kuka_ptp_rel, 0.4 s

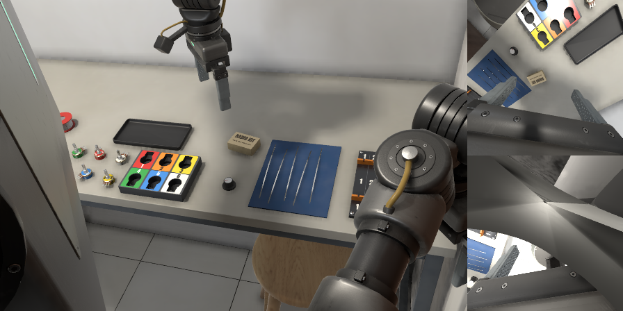R joints 29 -11 -31 81 16 -112 18, 527 -22 127, 0 0 -100, 0 -100 0, 110. L joints 80 69 -103 112 -70 -12 131, 395 457 156, 0 0 -100, 0 100 0, 110. Torso joints 874. Camera 180 -326 682, 22 72 -66, 92 -38 -12

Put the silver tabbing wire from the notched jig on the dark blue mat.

R: PTP_REL {A1 0.33, A2 0.03, A3 -0.21, A4 0.33, A5 0.36, A6 -0.65, A7 -0.13}
L: PTP_REL {A1 0.78, A2 0.15, A3 -0.06, A4 0.52, A5 -0.62, A6 0.36, A7 0.47}
SET_torso({t1 -12.7})
